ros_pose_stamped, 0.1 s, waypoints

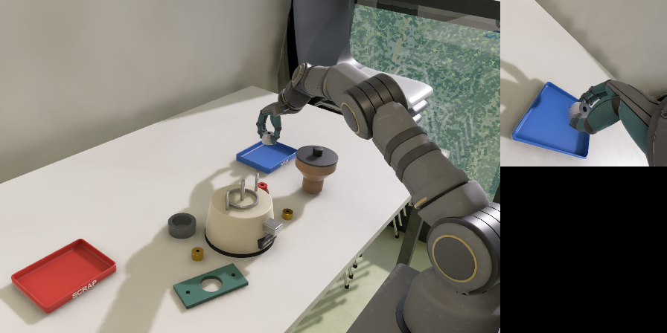R 616 -310 802, 0 0 -100, 96 -28 0, 27, tips 13 21 104, 20 61 105, 5 60 105. Base. Camera 27 594 1334, 50 -71 -50, -79 -61 6
pose: {position: {x: 0.6165, y: -0.3095, z: 0.8024}, orientation: {x: -0.801, y: -0.599, z: 0.002, w: 0.001}}
gripper: {position: 0.0266}
thumb: {thumb_x: 0.0127, thumb_y: 0.0209, thumb_z: 0.1041}
index: {index_x: 0.0198, index_y: 0.0606, index_z: 0.1051}
middle: {middle_x: 0.0053, middle_y: 0.0595, middle_z: 0.1050}
base: {forward: 0.0000, left: 0.0000, turn_left: 0.000}

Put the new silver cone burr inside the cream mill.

pose: {position: {x: 0.5903, y: -0.2918, z: 0.8824}, orientation: {x: -0.802, y: -0.597, z: 0.001, w: -0.001}}
gripper: {position: 0.0123}
thumb: {thumb_x: 0.0138, thumb_y: 0.0378, thumb_z: 0.0991}
index: {index_x: 0.0188, index_y: 0.0521, index_z: 0.1031}
middle: {middle_x: 0.0051, middle_y: 0.0508, middle_z: 0.1020}
base: {forward: 0.0000, left: 0.0001, turn_left: 0.001}
